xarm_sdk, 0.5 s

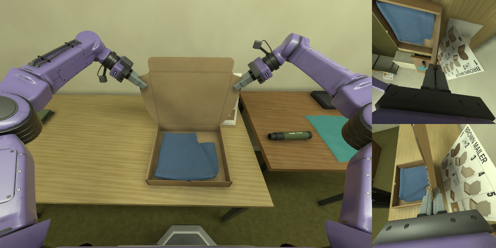R 641 -216 316, 1 71 -71, 100 -2 0, 7. L 648 184 316, -1 -70 -71, 100 -1 0, 7. Base. Head 0 48. Camera 129 0 641, 67 0 -74, 0 -100 0
right.set_servo_cartesian([640.9, -216.1, 316.4, -179.8, -44.9, 88.7])
right.set_gripper_position(59)
left.set_servo_cartesian([648.5, 184.1, 316.3, -179.9, 44.7, 89.3])
left.set_gripper_position(59)
base.move(0.0, 0.0, 0.0)
head.move(0.1, 48.1)

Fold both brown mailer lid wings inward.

right.set_servo_cartesian([632.8, -215.1, 316.2, -180.1, -44.9, 75.6])
right.set_gripper_position(0)
left.set_servo_cartesian([641.0, 184.0, 317.0, -180.3, 45.2, 101.7])
left.set_gripper_position(0)
base.move(0.1, 0.0, 0.0)
